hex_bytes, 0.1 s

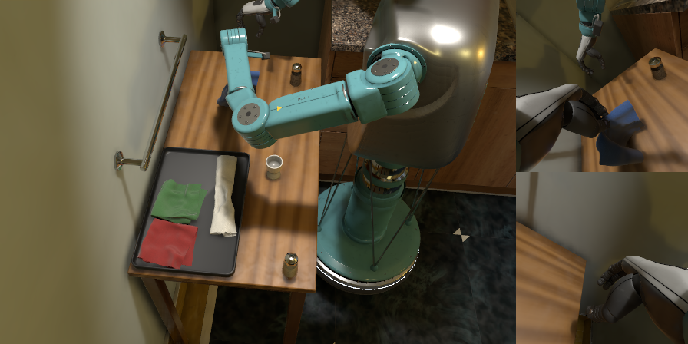R -27 985 1331, -13 99 6, -88 -14 45, 45, tips 15 16 124, 21 77 125, 4 77 125. L -56 954 1083, 0 100 -1, 8 -1 -100, 0, tips 15 -45 123, 22 -56 125, 4 -55 124. Base. Camera 1107, 0 81 59, 100 0 0

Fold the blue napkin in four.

8008008008008008008728008008008008008008008008007FF80D8008008007E4FFF800800800800800800800800800800800800
